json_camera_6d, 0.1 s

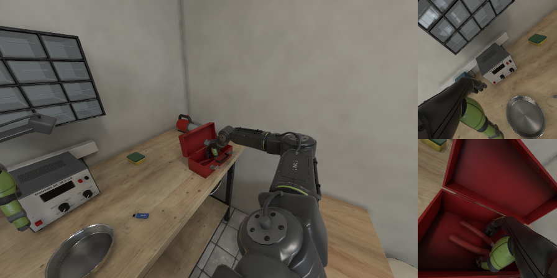R 22 118 810, 2 90 44, -52 -37 77, 54, tips 15 13 125, 24 80 125, 6 84 125, -10 41 65, -22 39 59. L -383 137 277, 0 89 46, 84 25 -48, 96, tips 15 12 123, 21 -106 124, 4 -106 125, -13 -107 122, -28 -104 102. Camera 500, 0 -89 -46
{"right": {"position": [0.022, 0.118, 0.810], "rotation": [-0.853, 0.242, -0.462, -0.521, -0.365, 0.771], "gripper": 0.054, "thumb": [0.015, 0.013, 0.125], "index": [0.024, 0.080, 0.125], "middle": [0.006, 0.084, 0.125], "ring": [-0.010, 0.041, 0.065], "little": [-0.022, 0.039, 0.059]}, "left": {"position": [-0.383, 0.137, 0.277], "rotation": [0.538, -0.388, 0.748, 0.843, 0.246, -0.479], "gripper": 0.096, "thumb": [0.015, 0.012, 0.123], "index": [0.021, -0.106, 0.124], "middle": [0.004, -0.106, 0.125], "ring": [-0.013, -0.107, 0.122], "little": [-0.028, -0.104, 0.102]}}

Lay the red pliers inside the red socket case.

{"right": {"position": [0.022, 0.103, 0.802], "rotation": [-0.854, 0.242, -0.462, -0.521, -0.366, 0.771], "gripper": 0.053, "thumb": [0.015, 0.013, 0.125], "index": [0.024, 0.080, 0.125], "middle": [0.006, 0.081, 0.125], "ring": [-0.010, 0.040, 0.066], "little": [-0.022, 0.039, 0.060]}, "left": {"position": [-0.383, 0.137, 0.277], "rotation": [0.538, -0.389, 0.748, 0.843, 0.247, -0.478], "gripper": 0.096, "thumb": [0.015, 0.012, 0.123], "index": [0.021, -0.106, 0.124], "middle": [0.004, -0.106, 0.125], "ring": [-0.013, -0.107, 0.122], "little": [-0.028, -0.104, 0.102]}}
